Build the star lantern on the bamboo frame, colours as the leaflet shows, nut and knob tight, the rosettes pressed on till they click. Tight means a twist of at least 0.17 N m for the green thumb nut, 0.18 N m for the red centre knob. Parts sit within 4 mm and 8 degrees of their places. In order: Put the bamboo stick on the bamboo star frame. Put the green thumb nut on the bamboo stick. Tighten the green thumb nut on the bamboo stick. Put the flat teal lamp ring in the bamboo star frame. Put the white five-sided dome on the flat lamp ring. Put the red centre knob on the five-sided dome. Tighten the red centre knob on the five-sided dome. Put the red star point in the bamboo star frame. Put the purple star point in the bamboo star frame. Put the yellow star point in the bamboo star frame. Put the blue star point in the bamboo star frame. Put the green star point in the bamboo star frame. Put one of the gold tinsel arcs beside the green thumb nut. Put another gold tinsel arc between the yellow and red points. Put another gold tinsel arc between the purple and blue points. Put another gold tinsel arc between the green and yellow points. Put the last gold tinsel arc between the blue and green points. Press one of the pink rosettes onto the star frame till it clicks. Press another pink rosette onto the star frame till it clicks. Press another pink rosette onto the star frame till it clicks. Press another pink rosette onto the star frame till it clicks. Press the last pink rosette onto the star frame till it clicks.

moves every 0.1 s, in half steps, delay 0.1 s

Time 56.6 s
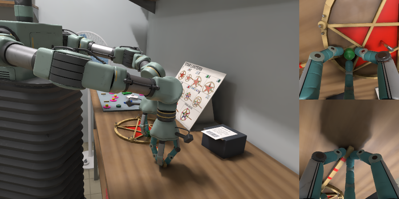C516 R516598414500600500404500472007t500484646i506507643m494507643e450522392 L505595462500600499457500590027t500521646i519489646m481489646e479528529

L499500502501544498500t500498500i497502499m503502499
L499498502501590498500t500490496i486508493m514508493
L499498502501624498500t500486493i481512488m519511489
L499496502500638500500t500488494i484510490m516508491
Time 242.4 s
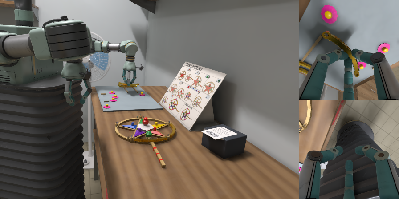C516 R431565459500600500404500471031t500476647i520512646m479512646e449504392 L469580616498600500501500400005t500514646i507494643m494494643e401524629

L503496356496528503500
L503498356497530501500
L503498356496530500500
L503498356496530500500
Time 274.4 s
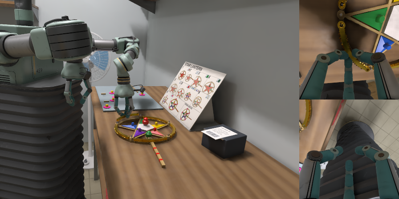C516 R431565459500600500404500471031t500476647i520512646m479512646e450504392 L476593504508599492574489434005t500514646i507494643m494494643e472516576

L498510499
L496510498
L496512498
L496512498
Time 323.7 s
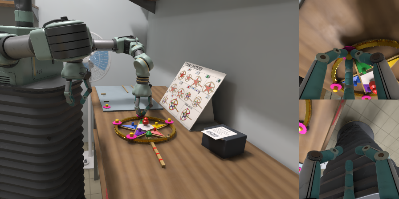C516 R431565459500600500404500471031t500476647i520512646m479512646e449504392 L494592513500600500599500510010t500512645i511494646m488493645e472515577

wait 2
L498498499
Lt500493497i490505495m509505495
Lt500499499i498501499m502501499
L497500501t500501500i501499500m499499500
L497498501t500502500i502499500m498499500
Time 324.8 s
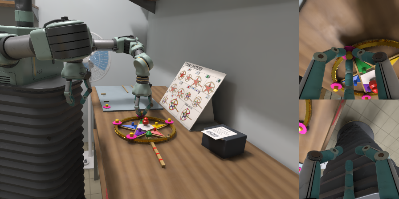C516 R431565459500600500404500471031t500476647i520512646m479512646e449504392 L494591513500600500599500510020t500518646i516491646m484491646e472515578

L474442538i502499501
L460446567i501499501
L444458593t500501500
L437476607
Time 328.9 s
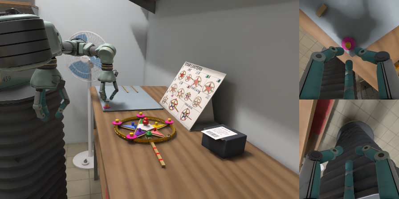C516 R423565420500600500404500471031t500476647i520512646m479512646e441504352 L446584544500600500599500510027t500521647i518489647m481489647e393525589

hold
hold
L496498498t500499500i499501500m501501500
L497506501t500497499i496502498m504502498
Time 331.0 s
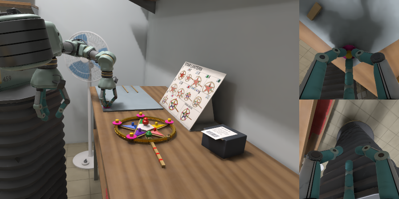C516 R423565420500600500404500471031t500476647i520512646m479512646e441504353 L446594545500600500599500510014t500515646i513492647m487492647e392525589

Lt500495498i493504497m506504497
Lt500494498i492504496m507504497
L498496499t500493497i491505495m508505496
L498492499t500492496i490506494m510505494
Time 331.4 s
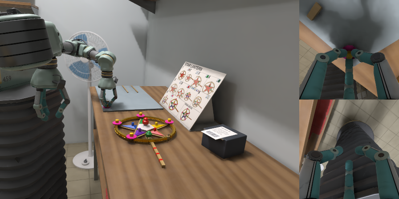C516 R423565420500600500404500471031t500476647i520512646m479512646e441504353 L446594545500600500599500510011t500514646i511493646m488493646e392525589

L498482499
L500468496
L508448488t500492496i490507494m510506495
L519434476
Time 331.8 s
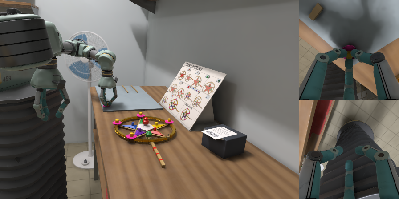C516 R423565420500600500404500471031t500476647i520512646m479512646e441504353 L446592545500600500599500511010t500513646i511493646m488493645e392525589

L542430452i489507493m510506494
L562436426t500491496m511506494
L580454408
L589472399t500491495i488507493e649436443
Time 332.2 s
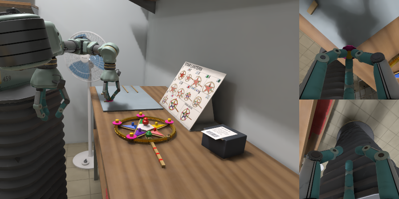C516 R423565420500600500404500471031t500476647i520512646m479512646e441504352 L452581538500600500599500510010t500513646i511493646m488493645e402521588

L591488396t500490495m512507493e646442432
L591492396i488508493e636452425
L591496396t500489494i487509491m513508492
L591496396
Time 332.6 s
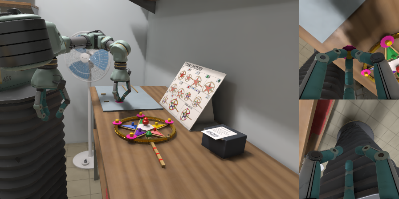C516 R423565420500600500404500471031t500476647i520512646m479512646e441504353 L468578521500600500599500510010t500513646i511493645m488493645e427511577

L591498396
L591496396
L591498396
L591496396
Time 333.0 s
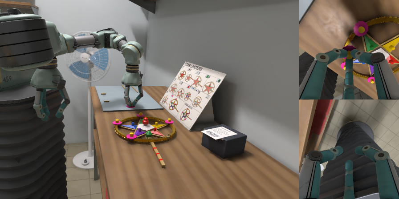C516 R423565420500600500404500471031t500476647i520512646m479512646e441504353 L484578504499600500599501510010t500513645i510493645m488493645e446507562

L591498396
L591496396
L591498396
L591496396
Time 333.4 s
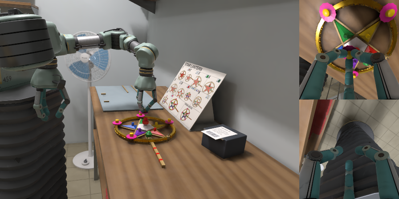C516 R423565420500600500404500471031t500476647i520512646m479512646e441504353 L499578486499600500599501510010t500513645i510493645m488493645e460507543

L591502396
L589508399
L574524414
L557538435
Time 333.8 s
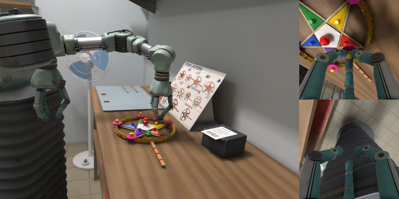C516 R423565420500600500404500471031t500476647i520512646m479512646e441504353 L515579468499600500599501510010t500513645i510493645m488493645e469509521

L533544461
L517540479
L505526494
hold
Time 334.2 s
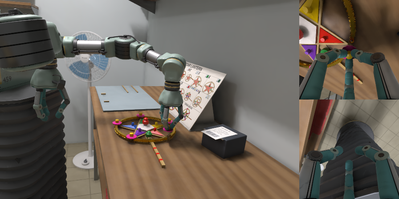C516 R423565420500600500404500471031t500476647i520512646m479512646e441504353 L523586459499600500599501510010t500513645i510493645m488493645e472514507

hold
hold
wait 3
L495498502
hold
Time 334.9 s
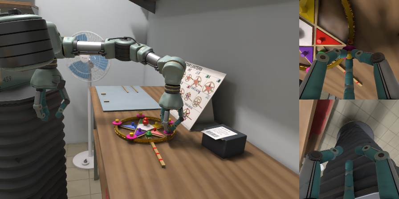C516 R423565420500600500404500471031t500476647i520512646m479512646e441504353 L524588459500600500599500510010t500513645i510493645m488493645e472516506

Li488508492m513507492
hold
hold
hold
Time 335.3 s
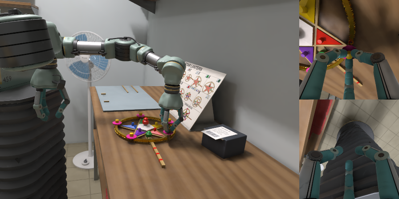C516 R423565420500600500404500471031t500476647i520512646m479512646e441504353 L524588459500600500599500510010t500513645i511493645m489493645e472516507

L497502501
L496504503
L496508503
L496508503
L497508501
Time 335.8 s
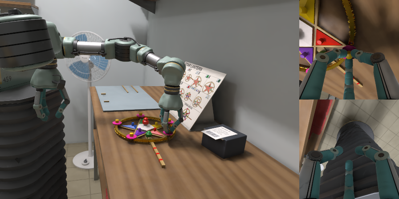C516 R423565420500600500404500471031t500476647i520512646m479512646e441504353 L524589460500600500599500510010t500513645i511493645m489493645e472516507

L497508501
L497510501
L497512501
L496512498
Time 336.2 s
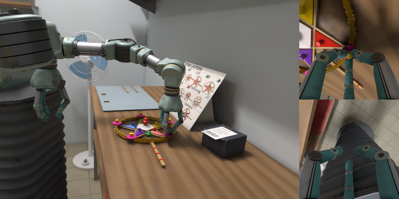C516 R423565420500600500404500471031t500476647i520512646m479512646e441504353 L524590460500600500599500510010t500513645i511493645m489493645e472517507

L496510498
L496510500
L496514500
L496518500
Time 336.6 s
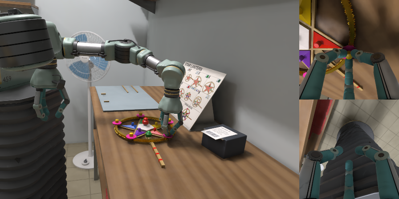C516 R423564420500600500404500471031t500476647i520512646m479512646e441504353 L524592460500600500599500511010t500513645i511493645m489493645e472518507

L497522501
L496526500
L496526500i486508493m513508493
L496524500
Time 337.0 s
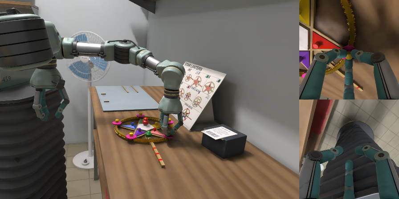C516 R423564420500600500404500471031t500476647i520512646m479512646e441504353 L524593460501600500599499511009t500512645i511493644m489493644e472519506

L497498501
hold
hold
hold
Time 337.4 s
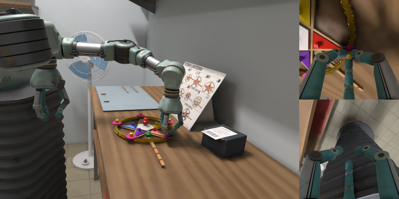C516 R423565420500600500404500471031t500476647i520512646m479512646e441505353 L524592460500600500599500510010t500512645i511493645m489493645e472519506

hold
hold
L497496501
hold
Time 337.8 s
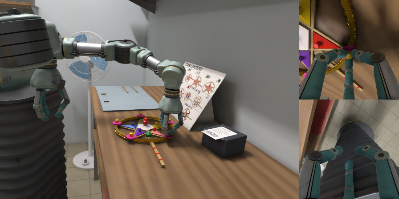C516 R423565420500600500404500471031t500476647i520512646m479512646e441504353 L524592460500600500599500510010t500512645i511493645m489493645e472518506

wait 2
L496500500t500491496i487508493m513508493
L496502500500502500500t500496498i494504497m506504497
Lt500500499i501500500m500499500
L496500498500500500500t500501500i501499500m498499500
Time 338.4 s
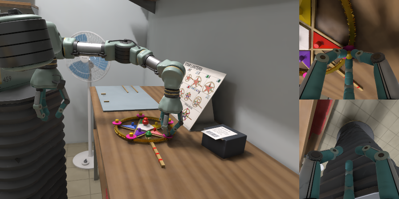C516 R423565420500600500404500471031t500476647i520512646m479512646e441504353 L524592460500600500599500510010t500513645i511493646m489493645e472518506

L496490498t500502500i502498500m498498500
L496474500t500504500i503498500m497498500
L494448504t500511500i510494500m491495500
L488428510t500514501i512493501m488494501
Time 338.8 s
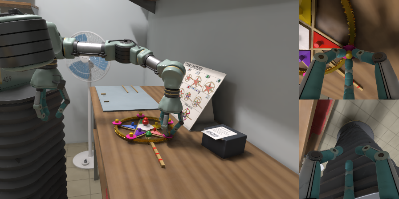C516 R423565420500600500404500471031t500476647i520512646m479512646e441504353 L524591460500600500599500510016t500516645i513491646m486491645e472518506

L478410527i510495501
L463404546i506497501m494497501
L446416571i503499500
L431438588
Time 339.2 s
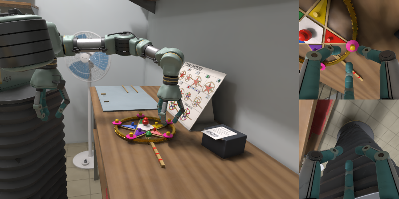C516 R423565420500600500404500471031t500476647i520512646m479512646e441504353 L521578463500600500599500510042t500530646i525485647m475486646e471509513

L423466600
L421484604
L420494605
L420496605
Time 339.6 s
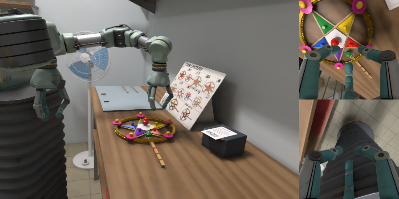C516 R423565420500600500404500471031t500476647i520512646m479512646e441504353 L509570479501600500599499510044t500530646i526485646m474485647e464503533

L418496604
L418496604
L418498604
L419498603
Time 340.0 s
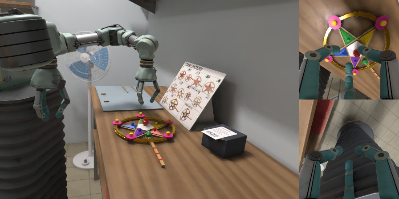C516 R423565420500600500404500471031t500476647i520512646m479512646e441504353 L496570497501600500599499510044t500530646i526485646m474485647e453503553

L421498604
L422498602
L429498592
L439496577
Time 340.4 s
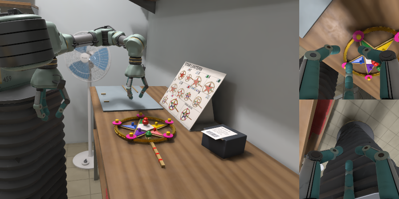C516 R423565420500600500404500471031t500476647i520512646m479512646e441504353 L483570515501600500599500510044t500530646i526485646m474485647e437506569

L453496557
L466496541
L479498523
hold
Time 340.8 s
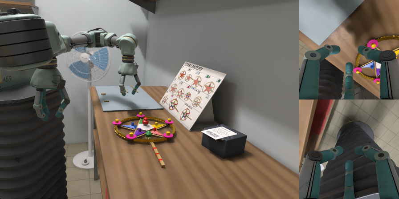C516 R423565420500600500404500471031t500476647i520512646m479512646e441504353 L474570527500600499599500510044t500530646i526485646m474485647e426509578

hold
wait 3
L497496496
hold
hold
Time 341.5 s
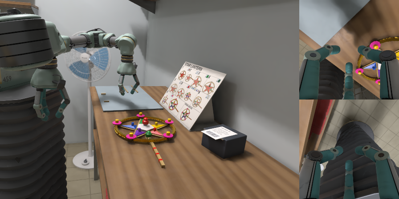C516 R423565420500600500404500471031t500476647i520512646m479512646e441504353 L473570528500600500599500510044t500530646i526485646m474485647e424510579

L499496497
hold
hold
hold
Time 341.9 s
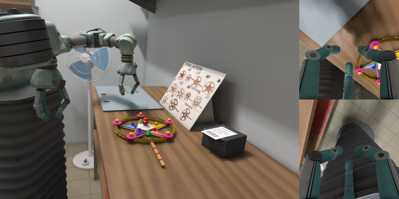C516 R423565420500600500404500471031t500476647i520512646m479512646e441504353 L474570528500600500599500510044t500530646i526485646m474485647e424509579

hold
hold
hold
hold
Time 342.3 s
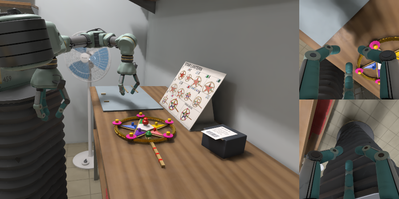C516 R423565420500600500404500471031t500476647i520512646m479512646e441504353 L474570528500600500599500510044t500530646i526485646m474485647e424509579

done
